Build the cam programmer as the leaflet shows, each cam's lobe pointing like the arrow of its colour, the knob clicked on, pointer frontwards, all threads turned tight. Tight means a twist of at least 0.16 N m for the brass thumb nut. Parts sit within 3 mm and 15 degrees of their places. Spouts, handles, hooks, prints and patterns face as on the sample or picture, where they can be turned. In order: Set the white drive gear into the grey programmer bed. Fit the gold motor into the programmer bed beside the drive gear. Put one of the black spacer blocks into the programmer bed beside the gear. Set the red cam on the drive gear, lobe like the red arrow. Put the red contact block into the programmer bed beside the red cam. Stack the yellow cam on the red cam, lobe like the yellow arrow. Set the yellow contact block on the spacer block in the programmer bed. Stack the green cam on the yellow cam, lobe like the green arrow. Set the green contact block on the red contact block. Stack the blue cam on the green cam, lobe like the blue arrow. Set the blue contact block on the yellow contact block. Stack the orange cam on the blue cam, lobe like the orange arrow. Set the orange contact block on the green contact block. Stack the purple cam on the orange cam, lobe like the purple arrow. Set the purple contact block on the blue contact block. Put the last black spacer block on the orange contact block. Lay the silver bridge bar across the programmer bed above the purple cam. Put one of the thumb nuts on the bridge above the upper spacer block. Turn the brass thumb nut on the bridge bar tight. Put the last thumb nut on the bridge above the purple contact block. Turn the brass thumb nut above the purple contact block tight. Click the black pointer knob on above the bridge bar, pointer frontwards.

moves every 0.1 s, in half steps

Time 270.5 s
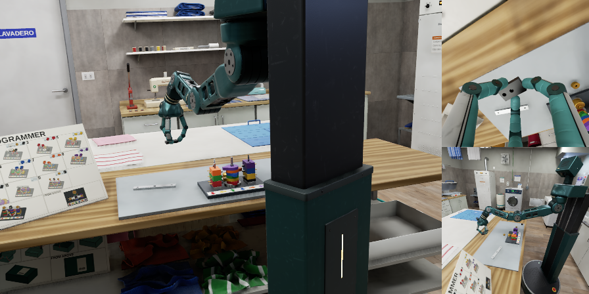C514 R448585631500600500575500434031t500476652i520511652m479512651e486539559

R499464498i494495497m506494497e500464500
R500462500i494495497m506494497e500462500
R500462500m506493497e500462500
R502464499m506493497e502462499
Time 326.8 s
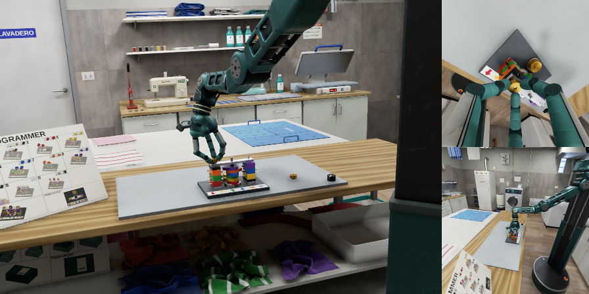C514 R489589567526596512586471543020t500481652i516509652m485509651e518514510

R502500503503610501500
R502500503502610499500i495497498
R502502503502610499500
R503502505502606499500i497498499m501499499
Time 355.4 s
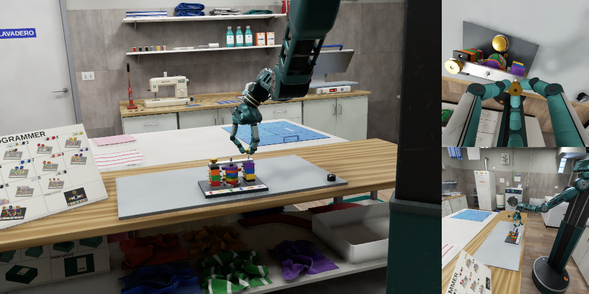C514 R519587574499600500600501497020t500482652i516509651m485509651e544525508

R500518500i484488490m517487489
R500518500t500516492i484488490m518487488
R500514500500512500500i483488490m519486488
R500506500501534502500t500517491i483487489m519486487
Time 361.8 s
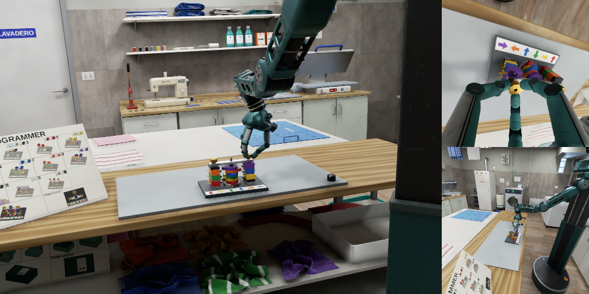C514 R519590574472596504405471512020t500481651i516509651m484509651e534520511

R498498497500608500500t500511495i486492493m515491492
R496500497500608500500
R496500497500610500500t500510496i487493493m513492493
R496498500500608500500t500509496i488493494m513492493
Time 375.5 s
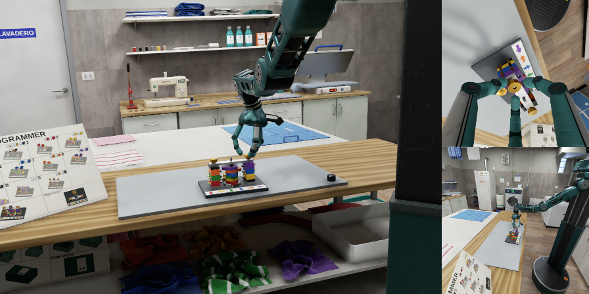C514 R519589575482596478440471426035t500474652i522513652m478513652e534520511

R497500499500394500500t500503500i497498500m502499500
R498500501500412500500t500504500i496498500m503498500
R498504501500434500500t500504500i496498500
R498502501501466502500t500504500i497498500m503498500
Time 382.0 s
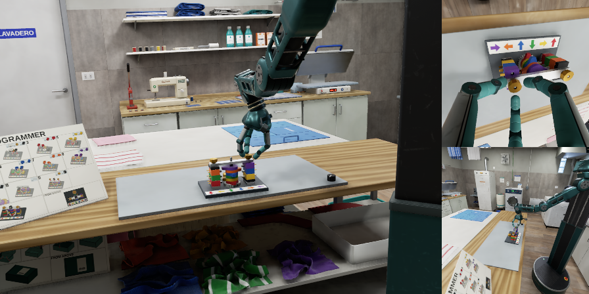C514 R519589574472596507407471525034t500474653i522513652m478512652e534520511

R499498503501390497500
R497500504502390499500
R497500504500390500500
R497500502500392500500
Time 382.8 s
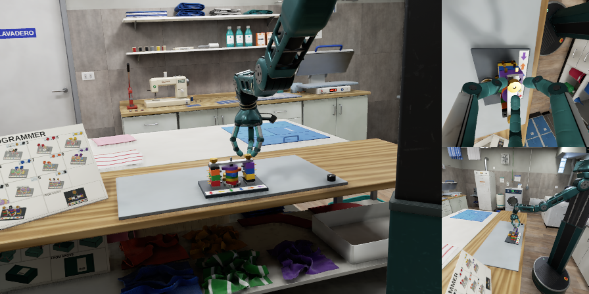C514 R518589575495596472481471406032t500476653i521512652m479512652e534520511

R500502500502434499500t500505500
R499502498500466500500t500501500i498499500m501499500
R500500500500496500500t500506497i493496497m507496497
R502500499500526500500t500513494i486492492m514492492
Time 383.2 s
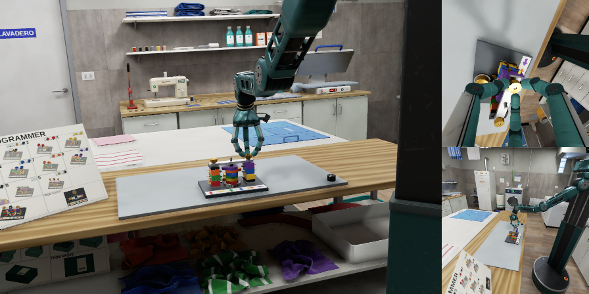C514 R519589575500596472499472404021t500480652i516509651m484509651e534520511

R503500498500552500500t500516493i483490490m518490490
R504500495500580500500t500510495i492495496m509495495
R504500495500600500500t500510495i494496497m506496497
R503500494500608500500t500511495i493495497m507495497
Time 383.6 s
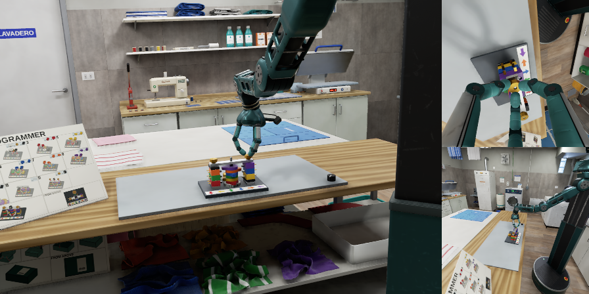C514 R519589575483596477442471424016t500481651i513508649m487507649e534520511

R503500494500610500500t500512495i492495496m508495496
R502500492500610500500t500513494i491494495m509494495
R501502493500610500500t500514493i490493494m511493494
R499502494500608500500t500513494i491494495m509494495
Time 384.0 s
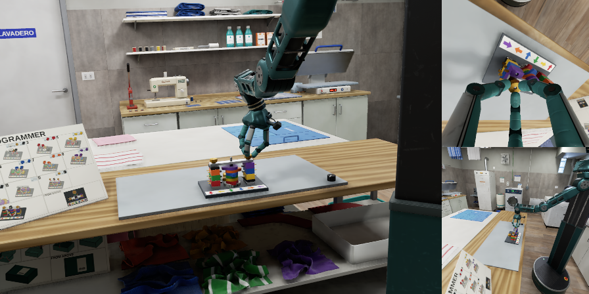C514 R519589575471596498405471491016t500481652i513508649m487507650e534521510

R499502494498608501500t500512495i492494496m508494496
R497502495498610501500i493494496m507494496
R495502496497610499500t500511495i494495497m507495497
R495502496497608499500t500510495i495495497m505495497
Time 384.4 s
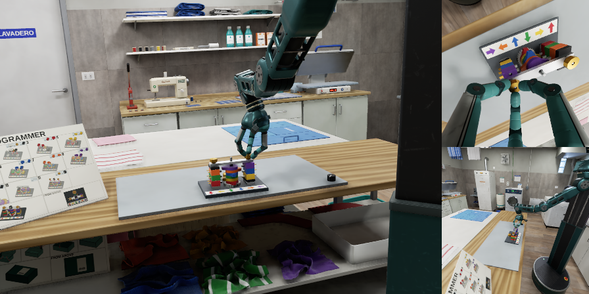C514 R519589574479596520429471565016t500481652i513508650m487507650e534520511

R495502496500608500500t500509496i496496498m504496498
R495502498501610502500i497496499m503496499
R495502498499610503500t500508497i498496499m502497499
R496502500499608503500i498497499m501497499
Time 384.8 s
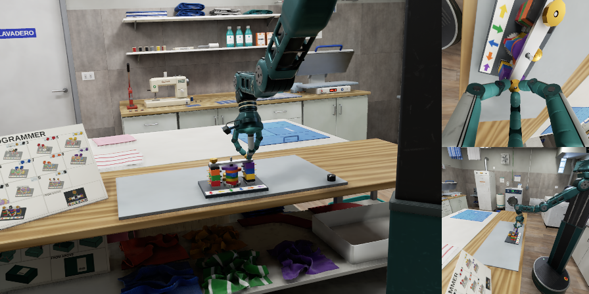C514 R519589574501596529500471596016t500481652i513508650m487507650e534520510

R495502503499608503500t500507497i499497499m500497499
R496502505499610503500t500506497i501498499m498498500
R497502504501610502500t500505497i502498500m497499501
R498502505501610502500t500505498i502499501m497500502
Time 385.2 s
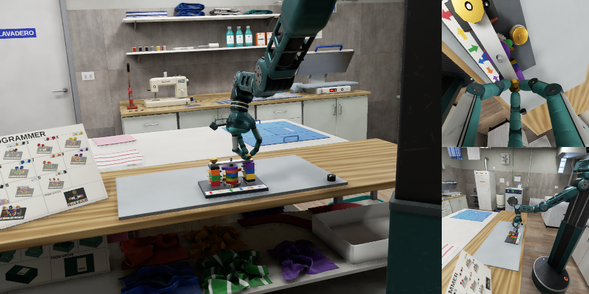C514 R518589574522596519570471565017t500482652i514508650m487507650e534520511

R499502507501610502500t500507497i500497500m498498501
R501502506501610502500t500509496i496494498m502496499
R504502507501610502500t500508496i497495498m503496498
R504502507503612501500i496495498m502496498
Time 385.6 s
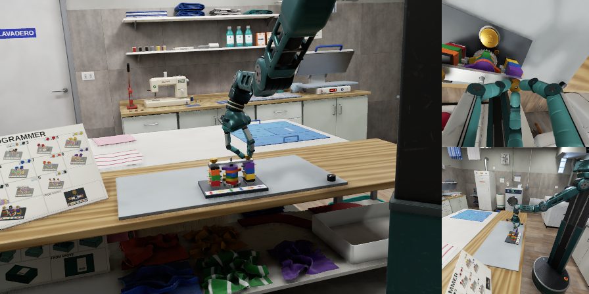C514 R518589574529596497595471492016t500482651i514508650m487507650e534520511

R506502506503610501500t500507498i497495499m500497500
R506500503503610501500t500507497i498495499m500498500
R508502502502606499500t500508497i498495499m500498500
R507502501502590499500t500506497i500496499m497499501
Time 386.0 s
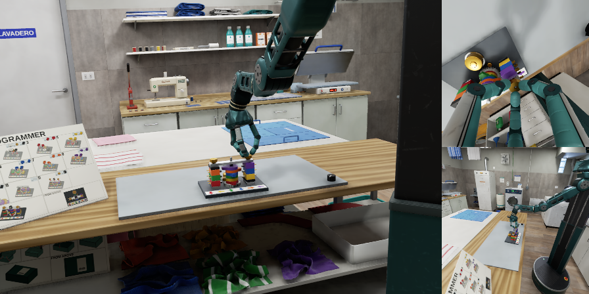C514 R518589575518596477560471426016t500482652i514508650m488507650e534520511

R506502499502568499500t500505498i501498500m496500501
R505502497502536499500t500503499i502499501m496501502
Ri503500501m496501502
Rt500502499i502501501m499500500
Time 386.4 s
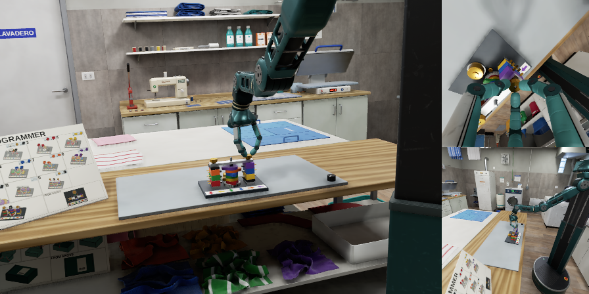C514 R518589575512596474541471413019t500481653i514508651m485509652e534520511

R503502498
Rt500502499i502501501m499500500
Rt500503499i501501501m499500500
Rt500504499i501500500m501499500
R503502498500498500500t500501499i502501500m499501500
R503502498500496500500t500497500i505503501m495503501
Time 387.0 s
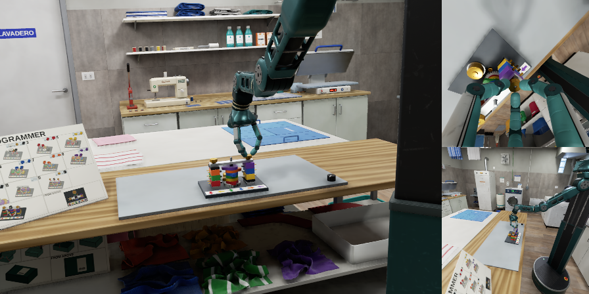C514 R518589575512596474542471414021t500479652i515509651m484509651e534520511

R503500498500494500500t500495500i507504502m493504501
R502500499502490499500t500495500
R501498502502480499500t500496500i504502501
R498498501500466500500t500498500
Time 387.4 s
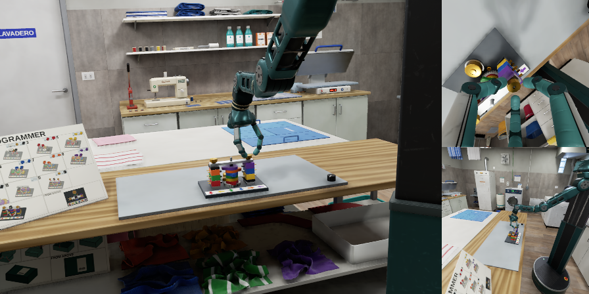C514 R518589575516596476552471419034t500474652i522512652m478513652e534520510

R497498499501442502500
R499500498503422505500t500501500
R503502496508414514500
R504502495513412523500
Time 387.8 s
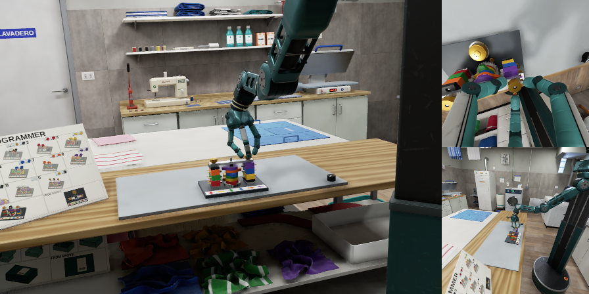C514 R518589574519598491590479461035t500474652i522513653m478513652e536523509

R505502497509412529500
R506502499506414531500t500503500i497498500m503499500
R504504503501428522500t500505500i496497500m504498500
R502504503498446513500t500505500i495497500m504498500
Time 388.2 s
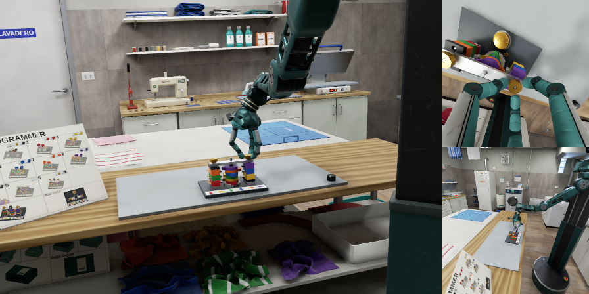C514 R519590574501600500598499517028t500478652i519511653m481511652e542521511

R499502503t500505500i495497500m504498500
R499502498500500500500t500505500i495497500m504498500
R499500498500522500500t500500499i499499500m504498500
R501500497500542500500t500507497i490494495m509495496
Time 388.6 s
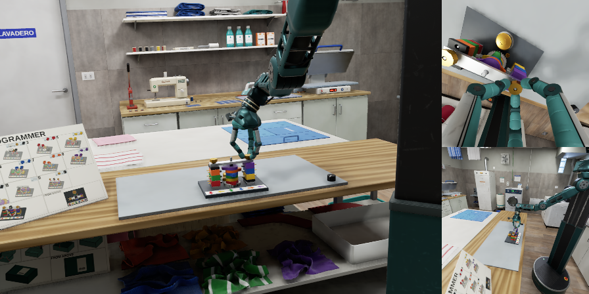C514 R519590575500600500599500513023t500480653i517510653m483510653e543519513

R501500497500566500500t500518491i477486485m521488486
R499500498500584500500t500524487i470483478m527484480
R499500498500592500500t500525485i470483477m528484479
R499498498502592499500t500525486i471483479m527485481
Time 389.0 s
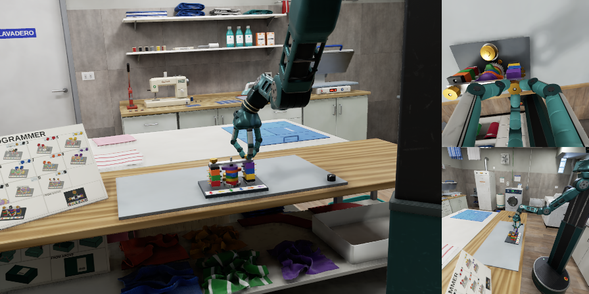C514 R519591574500600499588499452018t500481652i515508652m486508651e543530502

R499498498502590499500t500525486m527484480
R499498498503588501500t500526485i470482478m528484479
R500498500503576501500i471482478
R500496500500558500500i471482478
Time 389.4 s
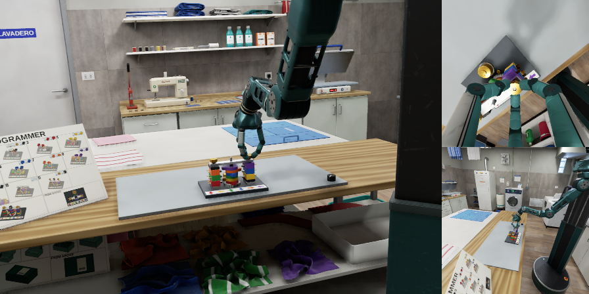C514 R519591574500600500545500411018t500481652i515508652m486508651e541536494

R500496500500530500500
R500496500502510499500
R500496500
hold
hold
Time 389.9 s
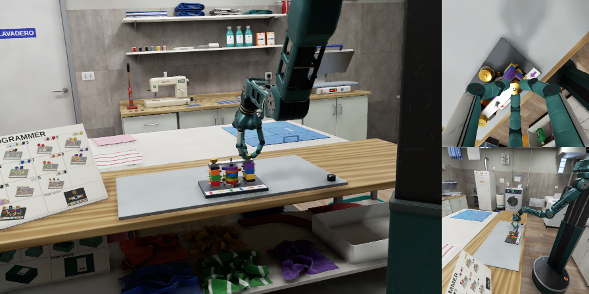C514 R519591574500600501538500407018t500481652i515508652m486508651e540537493

Ri471482478m527483479
Ri471482478m527483479
R501496502i472482478m527483479
Ri472482478m527483479
Ri472482478m527483479
Ri472482478m527483479
Rt500525486i473482480m526484481
Rt500512494i486491492m514491492
R501494502500500500500t500499500i499500500m501500500
R501494502500496500500i501500500m499500500
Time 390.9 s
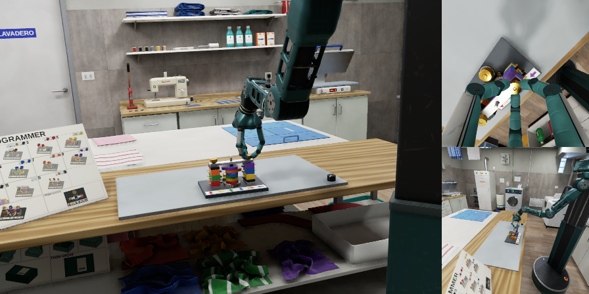C514 R519590574500600500539500408022t500480652i516509652m484509652e540536493

R501496502500494500500t500499500i501501500m499501500
R500496500500486500500t500499500i501501499m499500499
R500498500500474500500t500497500i502501499m499501499
R502500499499452498500t500496500i505503500m496502500
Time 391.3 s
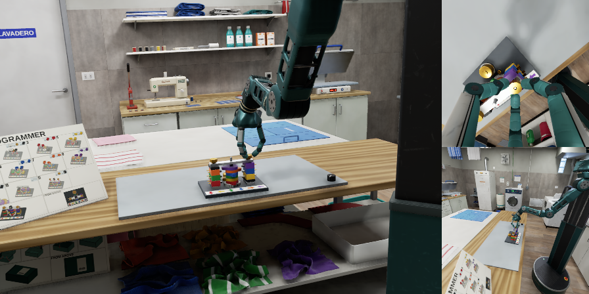C514 R519590575500600501553500415026t500478652i518510652m482510652e540536494

R501502497497428499500m496503500
R499502498497412499500t500498500
R501500502500408500500m498501500
R501500502500408500500t500499500
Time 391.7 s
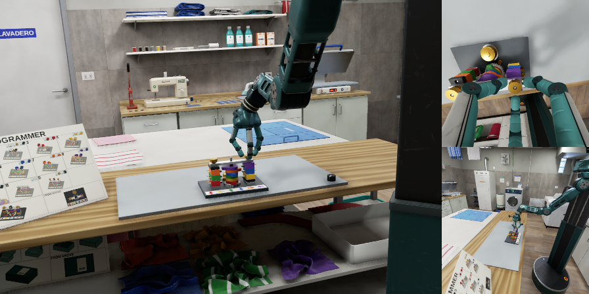C514 R519590575501600500594499465034t500475652i522513652m478513652e543531501

R501500502500408500500t500501500
R500500500500416500500t500505500i496498500m504497500
R500502500498432501500m508495500
R500502500498458501500t500505500i496498500
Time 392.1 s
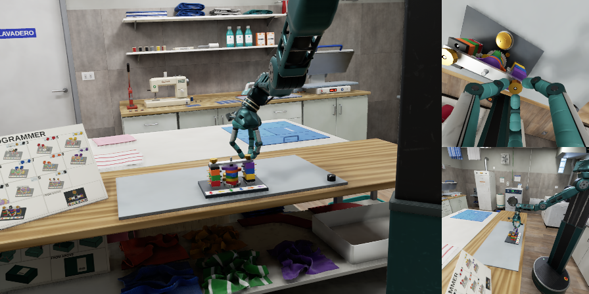C514 R519590574500600500598500521026t500479652i519511652m483510652e543519513

Rt500505500i496498500m504498500
R500500500500510500500t500502500i496498500m499500500
R500500500500528500500i498499500m501499500
R500500500502548499500t500513494i485491492m517490491
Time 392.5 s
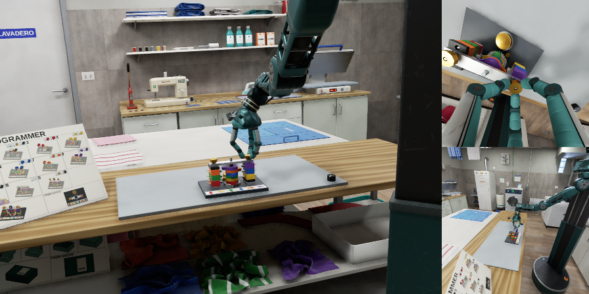C514 R519590574500600500599500510023t500480653i517510653m483510653e543519513

R503502501502566499500t500521489i476486484m526485484
R502500499500566500500t500517491i481489488m519489488
R502500499500556500500t500517491i480488487m520488487
R502500499501538502500t500519490i478487486m522487486
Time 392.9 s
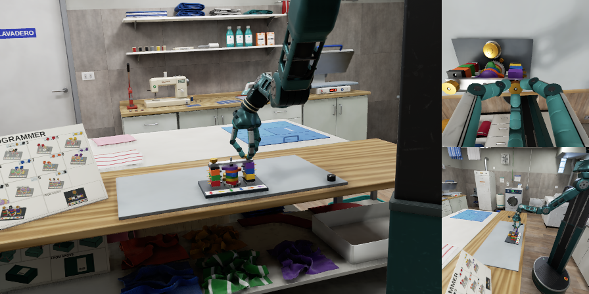C514 R518590575500600500594500467019t500482652i516509652m485509652e543529504

R502498499t500520489i476486484m525486484
R502498499500504500500t500523487i473484481m527484480
hold
hold
R502498499502506499500
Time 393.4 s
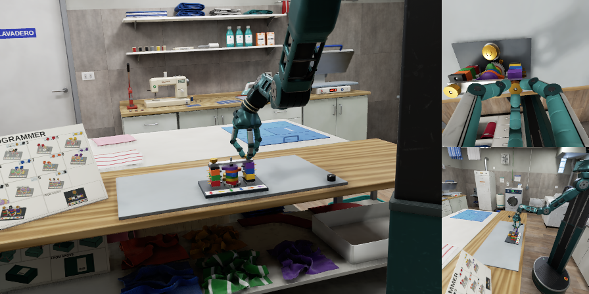C514 R518590575500600500593500463019t500482652i516509652m485509652e543530502

R502498499502516499500
R502498499500526500500
R501498497500536500500
R501498497500538500500m528483480
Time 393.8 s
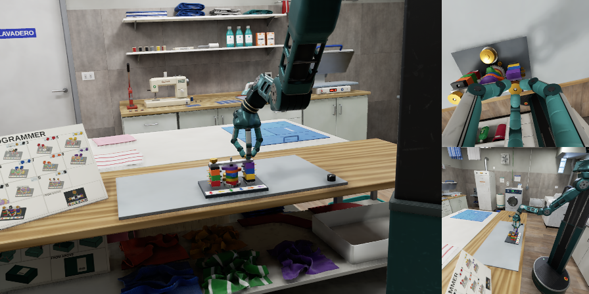C514 R519590575500600500585500448019t500482652i515509652m485509652e543532500

R501498497500532500500
R501498497500522500500
hold
hold
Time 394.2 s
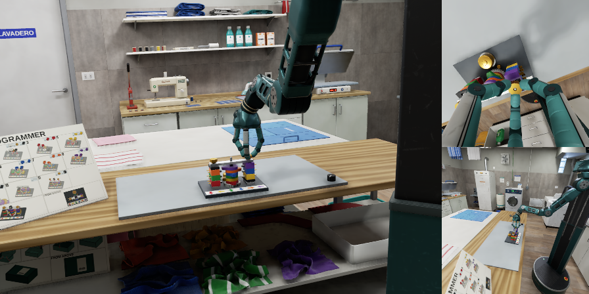C514 R519590575500600500576500435019t500482652i515509652m485509652e542534498

R501498497500504500500
R501498497500514500500
R501498497500528500500
R501498497500544500500
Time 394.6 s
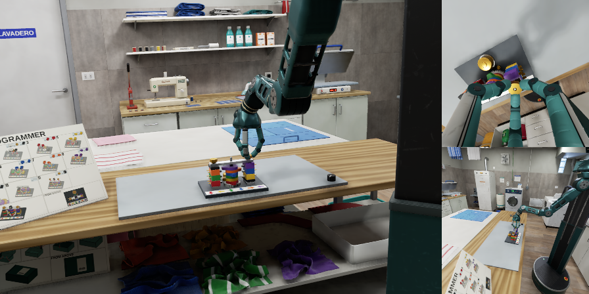C514 R519590575500600500569500428019t500482652i515509652m485509652e542534497

R499498498502554499500
R499498498502552499500
R500498500502540499500
R499498503500524500500
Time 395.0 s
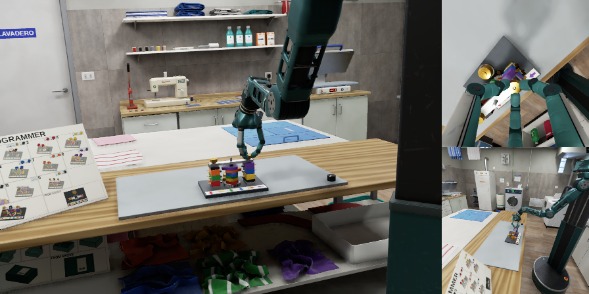C514 R519590574500600500541500409018t500480652i514508651m486508652e540536493

R500498504t500526486i475484481m526483480
Ri474484481m526483480
Ri475484481m526483480
Rt500520490i480487487m521487486
Rt500507497i493495496m507495496
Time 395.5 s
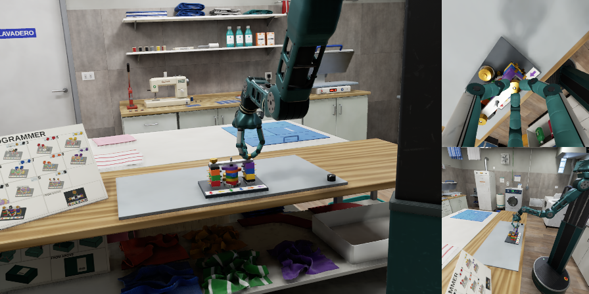C514 R519590574500600500538500408019t500480652i515508651m486508652e540536493

Rt500499500i501500500m499500500
Rt500499500
Rt500499500i501501500m499501500
Rt500498500i502501500
